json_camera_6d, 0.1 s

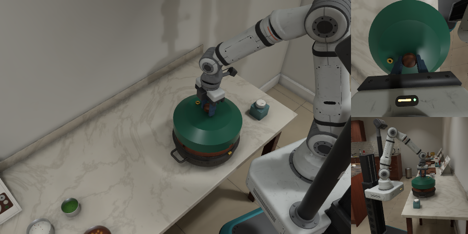R 119 -30 1252, 1 66 75, 53 63 -56, 35. Base. Camera 1128, 0 -66 -75
{"arm": {"position": [0.119, -0.030, 1.252], "rotation": [0.846, -0.403, 0.349, 0.533, 0.633, -0.561], "gripper": 0.035}, "base": [0.000, 0.000, 0.000]}

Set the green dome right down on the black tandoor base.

{"arm": {"position": [0.119, -0.027, 1.254], "rotation": [0.846, -0.403, 0.349, 0.533, 0.633, -0.561], "gripper": 0.000}, "base": [0.000, 0.000, 0.000]}
